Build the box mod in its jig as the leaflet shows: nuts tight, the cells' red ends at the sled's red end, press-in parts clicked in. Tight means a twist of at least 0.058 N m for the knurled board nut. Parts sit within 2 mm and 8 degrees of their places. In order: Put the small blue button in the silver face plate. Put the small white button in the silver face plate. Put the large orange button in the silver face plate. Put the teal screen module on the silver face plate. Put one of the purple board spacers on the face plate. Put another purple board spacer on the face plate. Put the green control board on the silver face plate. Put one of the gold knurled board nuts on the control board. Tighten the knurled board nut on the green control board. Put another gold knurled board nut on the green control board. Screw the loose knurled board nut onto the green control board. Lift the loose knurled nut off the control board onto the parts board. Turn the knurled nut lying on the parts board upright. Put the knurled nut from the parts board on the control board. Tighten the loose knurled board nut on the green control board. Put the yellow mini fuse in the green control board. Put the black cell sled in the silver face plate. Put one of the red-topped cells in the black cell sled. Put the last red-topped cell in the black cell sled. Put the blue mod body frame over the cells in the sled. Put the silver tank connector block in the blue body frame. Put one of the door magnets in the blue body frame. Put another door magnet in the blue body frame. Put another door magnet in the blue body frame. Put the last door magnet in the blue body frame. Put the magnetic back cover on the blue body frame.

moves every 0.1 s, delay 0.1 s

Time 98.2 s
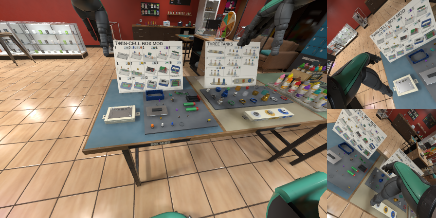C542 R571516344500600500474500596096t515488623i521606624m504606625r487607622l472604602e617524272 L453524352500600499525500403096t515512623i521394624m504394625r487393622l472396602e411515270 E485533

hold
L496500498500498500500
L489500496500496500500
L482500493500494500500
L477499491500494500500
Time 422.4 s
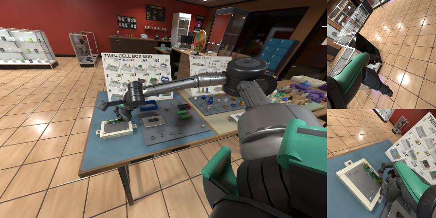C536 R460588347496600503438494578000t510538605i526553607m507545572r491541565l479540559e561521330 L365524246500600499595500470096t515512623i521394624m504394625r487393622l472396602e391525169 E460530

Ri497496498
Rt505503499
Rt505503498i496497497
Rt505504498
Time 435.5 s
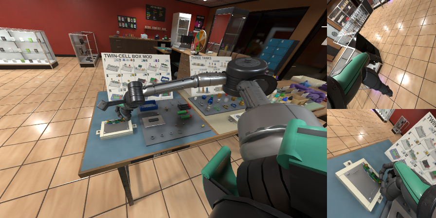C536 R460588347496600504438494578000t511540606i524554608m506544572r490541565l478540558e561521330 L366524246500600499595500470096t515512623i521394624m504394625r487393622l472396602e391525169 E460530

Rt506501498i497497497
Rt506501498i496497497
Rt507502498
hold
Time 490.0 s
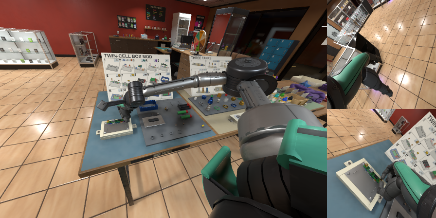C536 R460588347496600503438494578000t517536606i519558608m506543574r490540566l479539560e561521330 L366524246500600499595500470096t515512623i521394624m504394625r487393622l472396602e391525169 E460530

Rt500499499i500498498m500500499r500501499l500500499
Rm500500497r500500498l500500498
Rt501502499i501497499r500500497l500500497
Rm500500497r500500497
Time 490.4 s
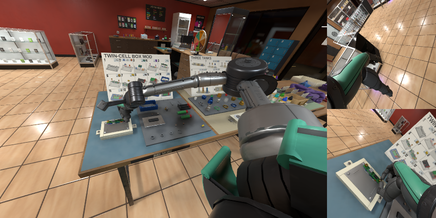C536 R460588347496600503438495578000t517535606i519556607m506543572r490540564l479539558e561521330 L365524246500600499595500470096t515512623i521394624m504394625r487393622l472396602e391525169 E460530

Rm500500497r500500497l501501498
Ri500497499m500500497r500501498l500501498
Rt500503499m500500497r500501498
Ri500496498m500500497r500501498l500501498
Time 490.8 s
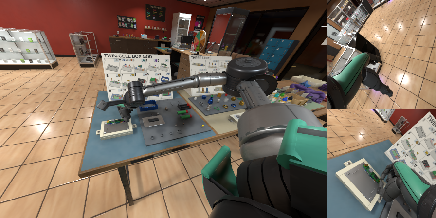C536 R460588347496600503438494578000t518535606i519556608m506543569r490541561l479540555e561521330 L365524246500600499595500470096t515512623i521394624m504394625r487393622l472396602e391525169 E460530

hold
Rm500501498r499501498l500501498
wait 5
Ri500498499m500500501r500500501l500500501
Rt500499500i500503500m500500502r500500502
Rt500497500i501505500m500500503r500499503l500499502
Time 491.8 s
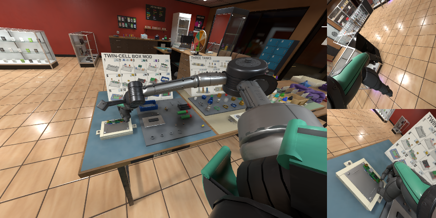C536 R460588347496600503438495578000t517536606i519556608m506544566r490542559l478541554e561521330 L366524246500600499595500470096t515512623i521394624m504394625r487393622l472396602e391525169 E460530

Rt497498500i503504500m500500503l501499502
Rt494499500i506501500r500500502
Rt491501500i507497500m500500502r500500502l501500502
Ri506497500m500500502
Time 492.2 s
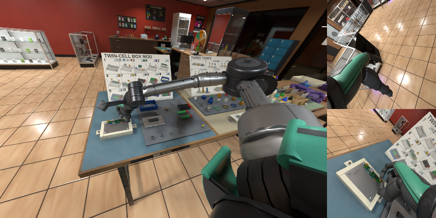C536 R460589347496600503438495578003t513534605i523560608m506544569r490541562l478540556e561521330 L366524246500600499595500470096t515512623i521394624m504394625r487393622l472396602e391525169 E460530

Rt497503500i502496500
Rt502505499i498494499r500500501l500500501
Rt505507499i496493498m500500501
Rt505505499i496495498r500500501
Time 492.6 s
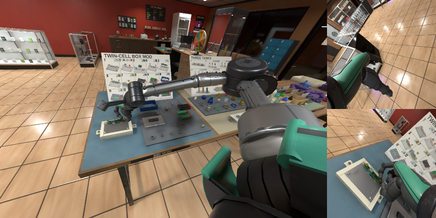C536 R460588347496600503438495578000t510538605i526554607m506544571r490541563l478540557e561521330 L366524246500600499595500470096t515512623i521394624m504394625r487393622l472396602e391525169 E460530

hold
Rt504503499m500500501r500500501
Rt505503498
Rt505503498i497496497l500500501
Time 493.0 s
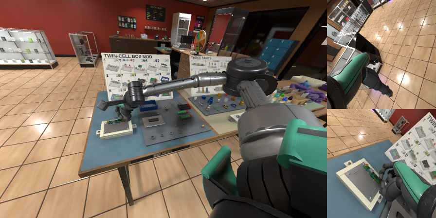C536 R460588347496600504438494578000t511538606i524554608m506544572r490541564l478540558e561521330 L365524246500600499595500470096t515512623i521394624m504394625r487393622l472396602e391525169 E460530

Rt506503498
Ri496496498
Rt506504498
Ri499496498
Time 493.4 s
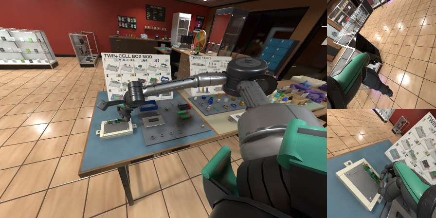C536 R460588347496600503438494578000t516536606i520555608m506544572r490541565l478540558e562521330 L366524246500600499595500470096t515512623i521394624m504394625r487393622l472396602e391525169 E460530

Rt502500499i500500499
Rt501498499i499503499
Rt501497499i499505499
Rt499497500i501504500
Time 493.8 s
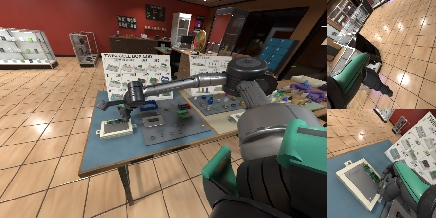C536 R460588347496600503438495578001t518535605i519557607m506544572r490541565l478540558e561521330 L365524246500600499595500470096t515512623i521394624m504394625r487393622l472396602e391525169 E460530

Rt495499500i504502500
Rt492501500i508498500
Rt491502500i508496500
Rt494503500i504496500
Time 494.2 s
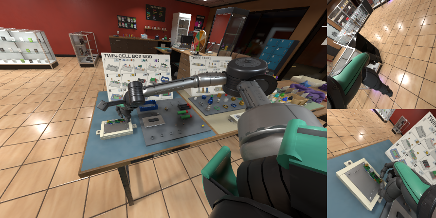C536 R460588347496600503438495578002t511534605i526558607m506544572r490541565l478540558e561521330 L366524246500600499595500470096t515512623i521394624m504394625r487393622l472396602e391525169 E460530

Rt499504500i499495499
Rt504506499i496494498
Rt505506499i496494498
Rt504503499i497496499
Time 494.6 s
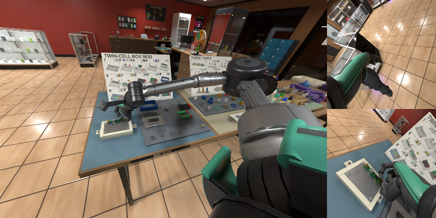C536 R460588347496600504438494578000t510538606i525554607m506544572r490541565l478540558e561521330 L366524246500600499595500470096t515512623i521394624m504394625r487393622l472396602e391525169 E460530

Rt505503499
hold
Rt505503498i497496498
Rt505504498
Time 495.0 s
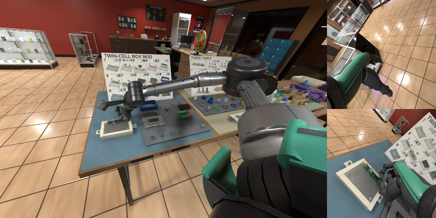C536 R460588347496600504438494578000t512537606i524555608m506544572r490541565l478540558e561521330 L366524246500600499595500470096t515512623i521394624m504394625r487393622l472396602e391525169 E460530

Rt505504497i497496497
Rt505504497i498496497
hold
Ri500496498
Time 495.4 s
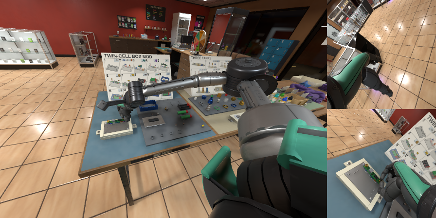C536 R460588347496600504438494578000t516536606i519556608m506544572r490541565l478540558e562521330 L366524246500600499595500470096t515512623i521394624m504394625r487393622l472396602e391525169 E460530

Rt502499500i499502500
Rt502498500i499505500
Rt501497500
Rt497498500i503503500
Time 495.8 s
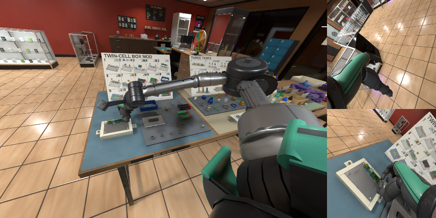C536 R460588347496600503438495578003t518534606i518559608m506544572r490541565l478540558e561521330 L365524246500600499595500470096t515512623i521394624m504394625r487393622l472396602e391525169 E460530

Rt493500500i507499500
Rt491501500i509497500
Rt493502500i506496500
Rt497503500i501495500
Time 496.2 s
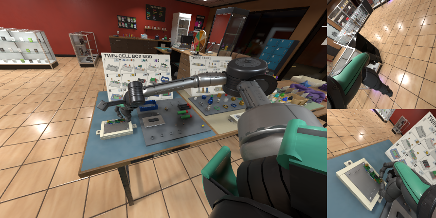C536 R460588347496600503438495578001t509535606i527557608m506544572r490541565l478540558e561521330 L366524246500600499595500470096t515512623i521394624m504394625r487393622l472396602e391525169 E460530

Rt502505500i497494499
Rt505507499i496493498
Rt505505499
Ri497497498
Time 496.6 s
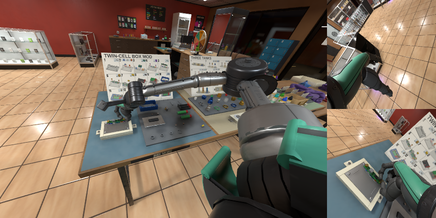C536 R460588347496600504438494578000t510538606i525553608m506544572r490541565l478540558e561521330 L366524246500600499595500470096t515512623i521394624m504394625r487393622l472396602e391525169 E460530

Rt505503498
Ri496497498
Rt505503498
Rt505503498i497496498
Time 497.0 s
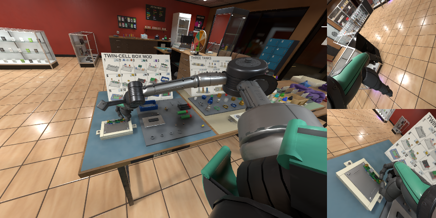C536 R460588347495600504438494578000t513537606i522555608m506544572r490541565l478540558e561521330 L365524246500600499595500470096t515512623i521394624m504394625r487393622l472396602e391525169 E460530

Rt506504497
hold
Rt505505497
Rt502500499i498501499
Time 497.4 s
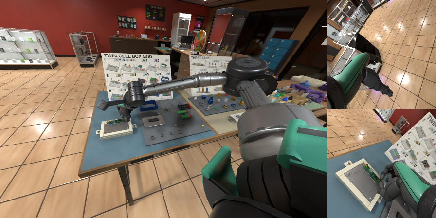C536 R460588347496600504438494578000t516536606i520555608m506544572r490541565l478540558e561521330 L366524246500600499595500470096t515512623i521394624m504394625r487393622l472396602e391525169 E460530

Rt502498499i498504499
Ri498505499
Rt499498500i502504500
Rt494499500i505501500
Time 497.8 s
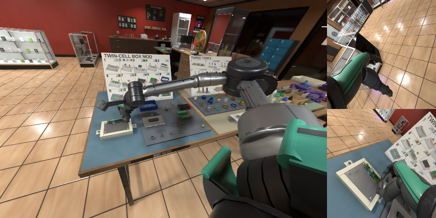C536 R460588347496600503438495578003t519534605i518559607m506544572r490541565l478540558e562521330 L365524246500600499595500470096t515512623i521394624m504394625r487393622l472396602e391525169 E460530

Rt491501500i508498500
Rt491502500i507496500
Rt496503500i504495500
Rt501505499i499494499
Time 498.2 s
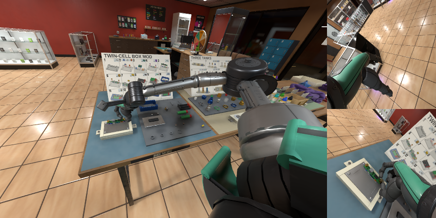C536 R460588347496600503438495578001t509535605i527557607m506544572r490541565l478540558e561521330 L365524246500600499595500470096t515512623i521394624m504394625r487393622l472396602e391525169 E460530

Rt504506499i496494498
Rt505505499i496495498
Ri497496499
hold
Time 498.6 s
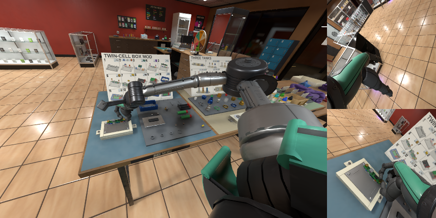C536 R460588347496600504438494578000t511538606i525554608m506544572r490541565l478540558e561521330 L366524246500600499595500470096t515512623i521394624m504394625r487393622l472396602e391525169 E460530

Rt505503499i497496498
Rt505503498
Rt506503498i497496497
Ri497496497
